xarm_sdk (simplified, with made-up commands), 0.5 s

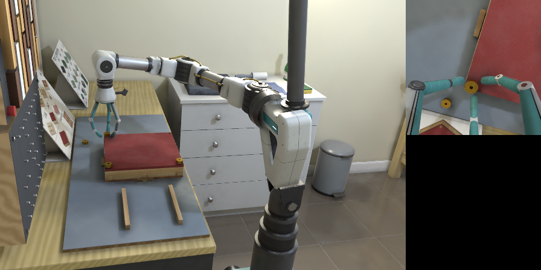R 607 -434 79, 0 0 -100, 23 97 0, 37, tips 0 -26 199, 22 11 199, -20 13 200. Base. Camera 617 1049 784, -24 -87 -43, -97 24 7
arm.set_servo_cartesian([606.8, -433.9, 79.1, -179.8, 0.3, 167.0])
arm.set_gripper_position(180)
arm.move_thumb(0.0, -26.1, 199.3)
arm.move_index(21.5, 11.2, 199.0)
arm.move_middle(-20.5, 13.3, 199.7)
base.move(0.0, 0.0, 0.0)

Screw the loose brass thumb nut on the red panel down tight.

arm.set_servo_cartesian([606.1, -437.9, 79.3, -179.9, 0.3, 167.0])
arm.set_gripper_position(138)
arm.move_thumb(0.0, -20.1, 199.3)
arm.move_index(17.6, 9.9, 199.2)
arm.move_middle(-16.3, 9.4, 199.6)
base.move(0.0, -0.1, 0.0)
